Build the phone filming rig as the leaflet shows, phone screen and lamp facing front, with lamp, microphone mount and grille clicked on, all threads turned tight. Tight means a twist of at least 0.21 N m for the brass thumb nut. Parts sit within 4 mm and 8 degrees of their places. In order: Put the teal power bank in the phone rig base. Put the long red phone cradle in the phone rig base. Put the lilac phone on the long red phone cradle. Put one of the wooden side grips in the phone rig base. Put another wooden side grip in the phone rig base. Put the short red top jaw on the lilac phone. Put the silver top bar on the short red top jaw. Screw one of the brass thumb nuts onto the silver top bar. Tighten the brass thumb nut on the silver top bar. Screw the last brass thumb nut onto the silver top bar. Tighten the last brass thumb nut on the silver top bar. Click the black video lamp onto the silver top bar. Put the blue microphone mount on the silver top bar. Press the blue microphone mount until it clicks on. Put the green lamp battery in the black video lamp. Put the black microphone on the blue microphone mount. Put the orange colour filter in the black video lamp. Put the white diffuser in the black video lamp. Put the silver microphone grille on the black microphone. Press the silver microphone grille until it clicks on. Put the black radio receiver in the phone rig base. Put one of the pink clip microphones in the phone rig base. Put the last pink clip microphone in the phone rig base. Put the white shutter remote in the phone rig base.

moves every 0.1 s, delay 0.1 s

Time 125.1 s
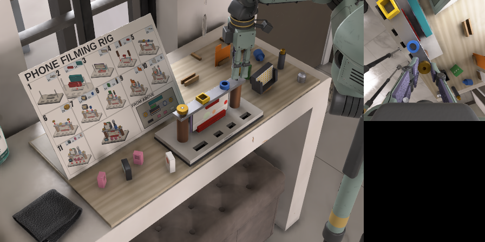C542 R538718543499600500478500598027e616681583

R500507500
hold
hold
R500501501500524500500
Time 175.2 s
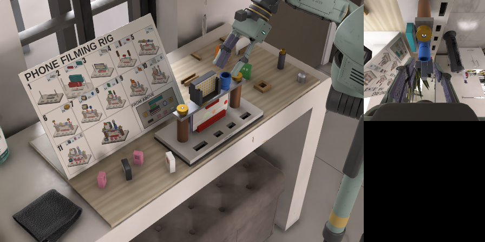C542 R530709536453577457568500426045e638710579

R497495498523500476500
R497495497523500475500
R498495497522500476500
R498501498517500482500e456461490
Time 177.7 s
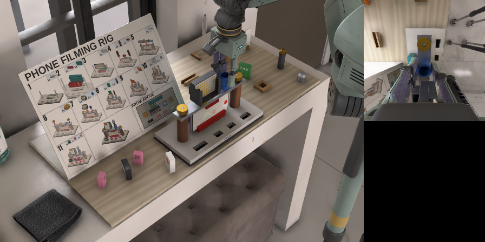C542 R529718535500600500568500426031e606669580

hold
hold
hold
R500504500
R500508500
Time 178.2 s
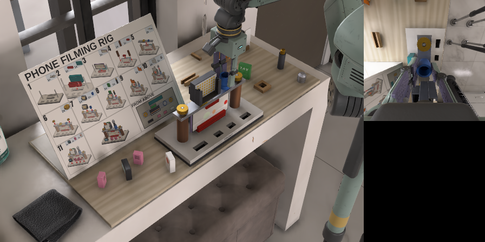C542 R529718535500600500568500426030e606669580

R500512500
R500515500
R500515500
R500515500499500499500
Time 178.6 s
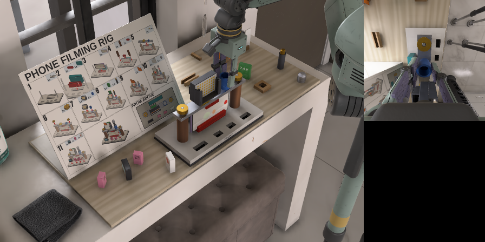C542 R529719535499600500568501426030e606669580

hold
hold
R500511500
R500507500
R500503500
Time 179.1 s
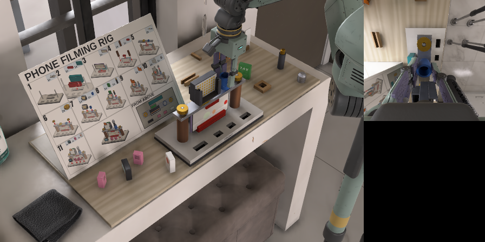C542 R529719535499600500568501426030e606669580

R500499500
R500498500
hold
hold
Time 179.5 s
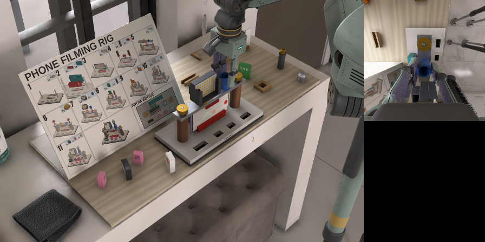C542 R529719535499600500568501426030e606669580

hold
hold
R500497500
R500496500
hold
hold
R500496500500500499512
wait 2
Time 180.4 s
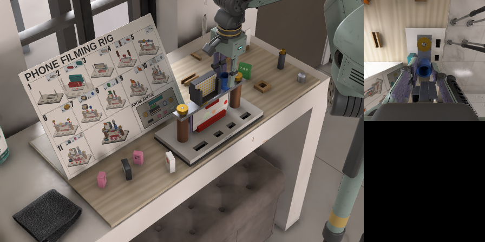C542 R529719535500600500568501426031e606669580

hold
hold
hold
hold
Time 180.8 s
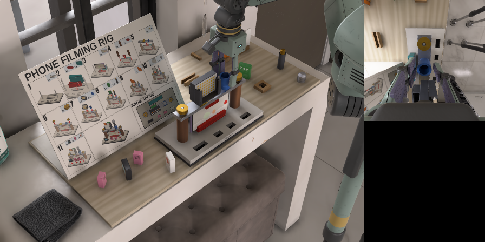C542 R529717535500600500568500426043e606668579

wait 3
R501502500
hold
R500502500
hold
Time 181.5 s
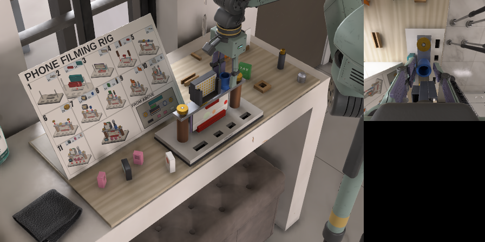C542 R529718535500600500568500426043e606669579

hold
hold
R500487500
R501476502500501500500
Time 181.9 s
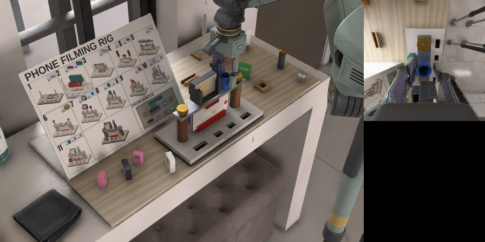C542 R529718535500600500568500426043e606669580

R504474509500507500500
R508481519500513500492
R513494530500520500500
R516506539500527500500
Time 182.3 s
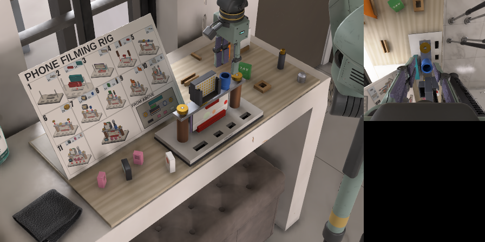C542 R531709540500600500558500418039e610665578

R518515544500530500500
R519519547500532500500
R520521547500532500500
R520522548500533500500
